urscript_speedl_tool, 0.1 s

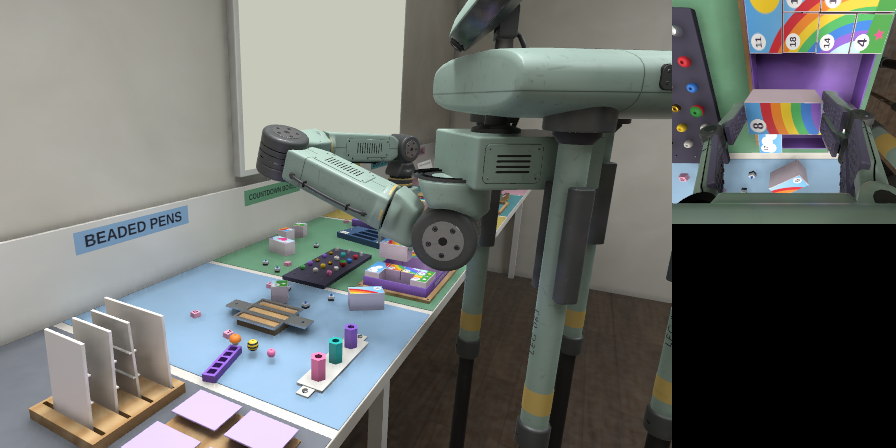R 167 357 1161, 0 100 0, 87 0 -49, 78. Base. Camera 460, 0 26 97, 100 -1 0

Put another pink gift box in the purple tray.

speedl(in_tool([0.005, -0.002, 0.016, 0.00, 0.00, 0.00]), a=5)
rq_move(94)
set_base([0.000, 0.000, 0.00])
